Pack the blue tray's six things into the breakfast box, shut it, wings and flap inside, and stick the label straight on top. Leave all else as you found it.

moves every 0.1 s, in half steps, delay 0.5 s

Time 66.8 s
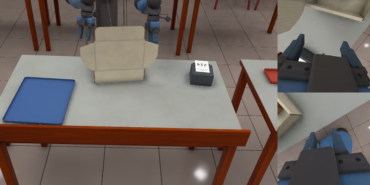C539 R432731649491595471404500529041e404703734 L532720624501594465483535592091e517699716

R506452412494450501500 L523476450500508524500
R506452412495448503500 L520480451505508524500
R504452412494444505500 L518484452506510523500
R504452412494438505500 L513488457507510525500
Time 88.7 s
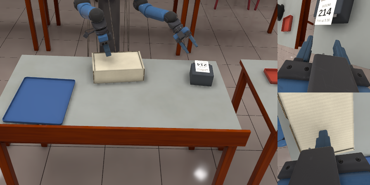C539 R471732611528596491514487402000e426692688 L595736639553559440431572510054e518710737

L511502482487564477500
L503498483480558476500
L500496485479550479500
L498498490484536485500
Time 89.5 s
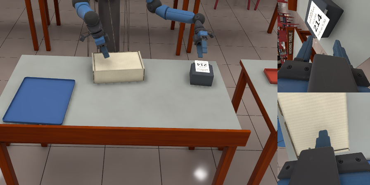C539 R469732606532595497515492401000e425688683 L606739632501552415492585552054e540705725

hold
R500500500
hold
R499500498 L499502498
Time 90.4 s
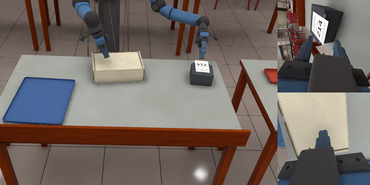C539 R469732606532595497515492401000e425688683 L606739631492547412504588547054e543704724

L485506458
L492506458
L497506464
L497504475
L499500487
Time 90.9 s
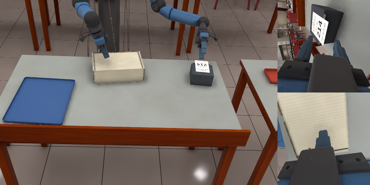C539 R469732606532595497515492401000e425688683 L605739628492547412504588547054e543704723

hold
hold
L498500501500500500460
L498500501500500500460
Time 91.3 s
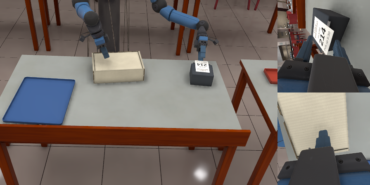C539 R469732606532595497515492401000e425688683 L603741620492547412504588547054e545702719

L500498500500500500460
hold
L501500502500500500460
L501500502500500500471
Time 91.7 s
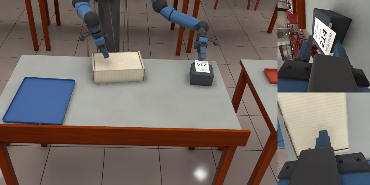C539 R469732606532595497515492401000e425688683 L603741619492547412504588547054e545702719

hold
hold
hold
hold
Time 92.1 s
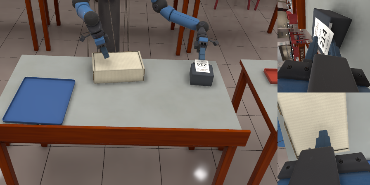C539 R469732606532595497515492401000e425688683 L603741619492547412504588547015e545702719

hold
hold
L500478500
L499452503
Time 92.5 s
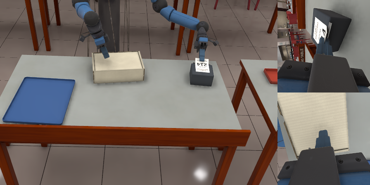C539 R469732606532595497515492401000e425688683 L603741619492547412504588547000e545702719

L494432511
L486422517
L453436513503498501500
L418456504506496499500
L398472498506494499500
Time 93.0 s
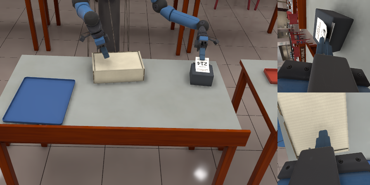C539 R469732606532595497515492401000e425688683 L603736619492547412504588547000e544702719

L395480496504494500500
L395484496504494500500
L395486496504496500500
L395488496503496501500
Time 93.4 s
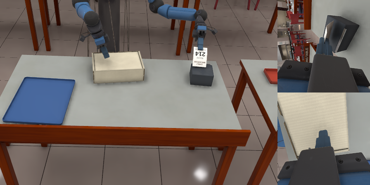C539 R469732606532595497515492401000e425688683 L593722622494549413504587549000e536706723

L395490496501494502500
L395492496500494500500
L395494496498494501500
L395498496496494502500
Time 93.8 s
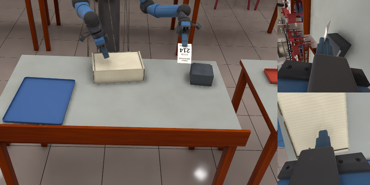C539 R469732606532595497515492401000e425688683 L569718621498553415501585553000e523709731

L395502496496496500500
L395506496494496501500
L395506497491494500500
L395508497491494500500
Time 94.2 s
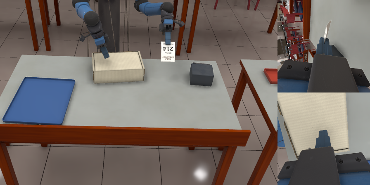C539 R469732606532595497515492401000e425688683 L546716620503553415498585553000e515711740

L395512496491494500500
L396514495488494499500
L397514497487496500500
L402514497487496500500
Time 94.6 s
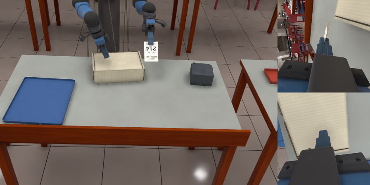C539 R469732606532595497515492401000e425688683 L522717619507549413496587549000e513710747

L412514496488494499500
L432510496491496500500
L457506498494498501500
L479504498
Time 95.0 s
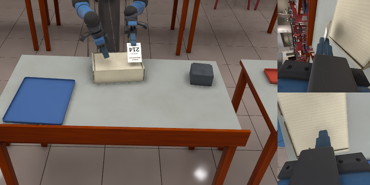C539 R469732606532595497515492401000e425688683 L499720618511541409495591541000e515710747

hold
L501500502
hold
hold
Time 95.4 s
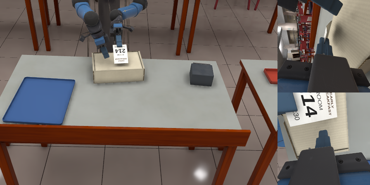C539 R469732606532595497515492401000e425688683 L483723618514534407495594534000e513711742

hold
L501520502
R503502503 L501540506502500499500
R524506509 L498546514507500501500
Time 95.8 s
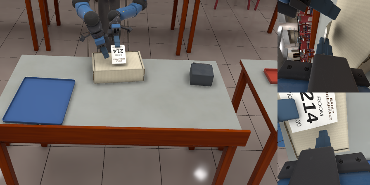C539 R469732606532595497515492401000e425688683 L483723618514534407494594534000e513711742

R547512516 L496542520510500502500
R565516523 L497534517512500501500
R571518525 L499528512512500501500
R553520520 L499524507512500501500
R530522513 L500522504510500502500
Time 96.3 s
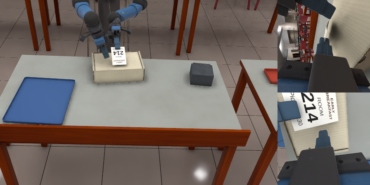C539 R470732606532595497515492401000e426688683 L483729619514535408495594535000e514711743

R513524509 L498514501507500501500
R503524507 L498504501503500501500
R500516504
R501514502
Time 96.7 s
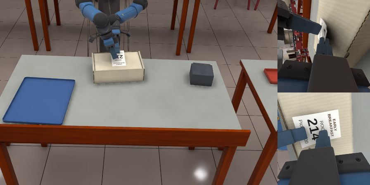C539 R484736611532595497515492401000e432688685 L482736622514543411493590543000e514711743

R502514486
R506514469
R508514455
R508514450 L499500503500500500510
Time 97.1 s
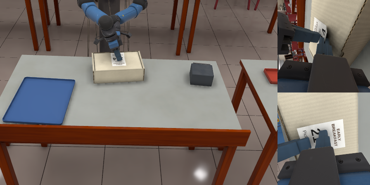C539 R486739612532595497515492401000e432688686 L482739622514547413493588546000e514711743

R506514451 L498500505502500499509
R505514458 L499502507503502501500
R502514471
hold
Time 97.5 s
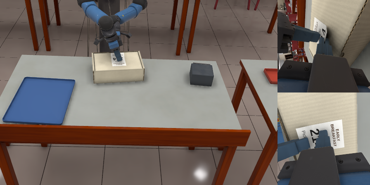C539 R487739610532595499515493401000e434683681 L482739622514546413493589546000e513711742

hold
hold
hold
hold
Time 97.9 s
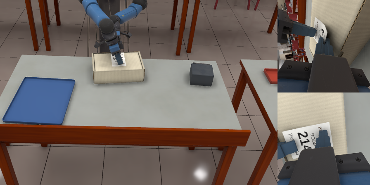C539 R488739602532595498515493401000e436676675 L482738622513546412493589545008e514711742

L498494519
R499510498 L494482540502500499517
R496496515 L497470556
R493478536 L504464566
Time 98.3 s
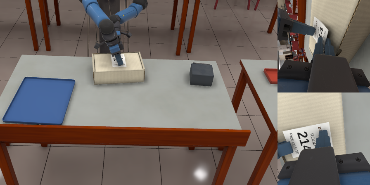C539 R489739601533595498515493401000e436675674 L482738622513546412493589546008e514711743

R491472566 L514464568
R487482587 L522468562
R487498581 L521476545
R490508560 L515486528
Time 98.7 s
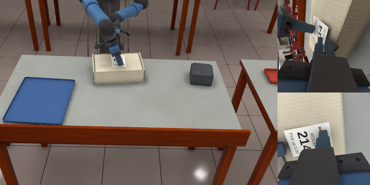C539 R488739601532595497515492401000e435678676 L481735628513547413493588546008e518710748

R494518531 L508496512
R498524510
R499526503
R498524505
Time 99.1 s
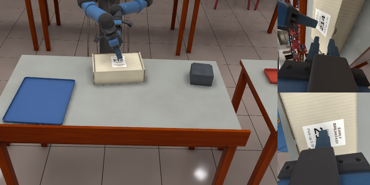C539 R486735616532595497515492401000e431692690 L485728643513547413493588546025e525709758

R500514504
hold
hold
hold
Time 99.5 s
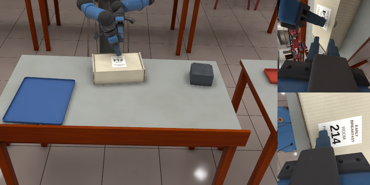C539 R485739622532595497515492401000e429695694 L486727645513547413493588546025e527708759

hold
R490488502497502499540 L499490498499500503535
R478460501492504497540 L499482498497500503500
R456434496481508491540 L500476500495500503500
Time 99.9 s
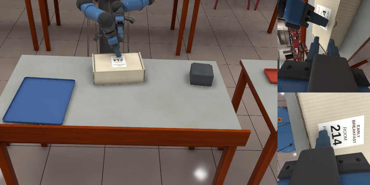C539 R485740622533594496515491402000e429695694 L486727645513547413493588546025e527708759

R433428498472512487540 L499472503495500503500
R425430499472514487540 L499472503495500504500
R428434498475514489539 L498476501495500504500
R446450496481512491500 L499484498
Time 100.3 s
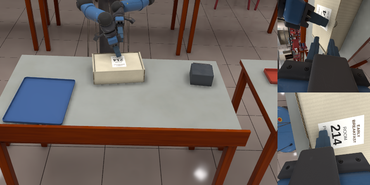C539 R484739623533594496515491402000e429696695 L486726645513547412492588546025e527708759

R463466497487508495500 L501488497498498501500
R481484498
L500498500498500501500
L500500500
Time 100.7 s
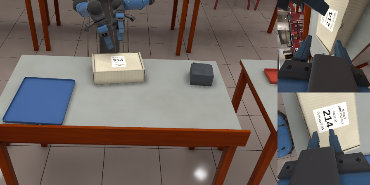C539 R469722622540588473503470405042e418703707 L486720645511544411490590543060e527708760

hold
hold
hold
hold
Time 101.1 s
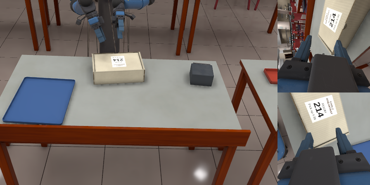C539 R462716622541584464498462407059e416705709 L486718645512542410488590541060e527708760

hold
hold
hold
hold
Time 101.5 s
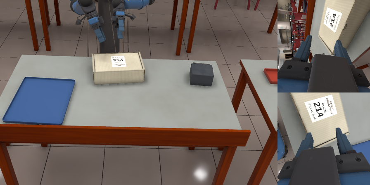C539 R463716622541584465498462407059e416705709 L486718645511542410488591541060e527708760

hold
hold
hold
hold
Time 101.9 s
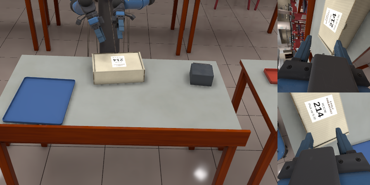C539 R463716622541584465498462407059e416705709 L486718645511542410488591541060e527708760

done
